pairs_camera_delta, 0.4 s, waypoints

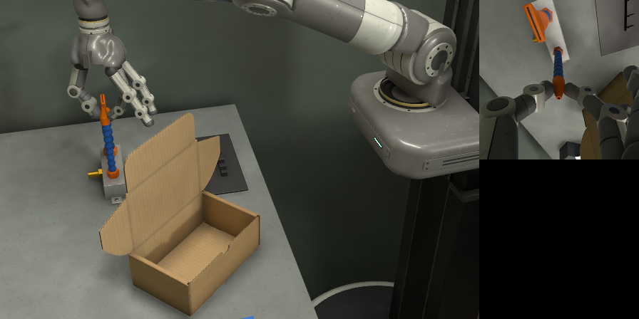R -287 -103 1530, 1 88 48, 99 6 -15, 11, tips 0 -19 175, 30 95 176, 0 16 177, -30 104 173. Base. Camera 1040, -2 -80 -60

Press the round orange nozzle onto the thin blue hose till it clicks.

position x=+0 y=+2 z=+2 grip=+9 thumb thumb_x=+0 thumb_y=-5 thumb_z=+0 index index_x=+0 index_y=+0 index_z=+0 middle middle_x=+0 middle_y=+5 middle_z=+0 ring ring_x=+0 ring_y=-1 ring_z=+1 | base forward=+0 left=+0 turn_left=+0.0
